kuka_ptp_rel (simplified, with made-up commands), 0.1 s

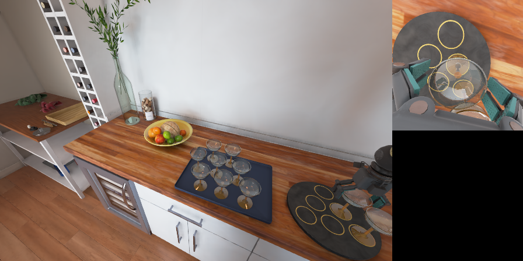R joints 138 19 -4 103 -19 -35 -1, 727 -398 114, 0 1 -100, 2 -100 -1, 112. Torso joints 742. Base. Camera 131 37 696, 75 35 -56, 42 -91 0

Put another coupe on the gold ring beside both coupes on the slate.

PTP_REL {A1 0.82, A2 -0.15, A3 -0.06, A4 0.23, A5 0.12, A6 -0.55, A7 0.01}
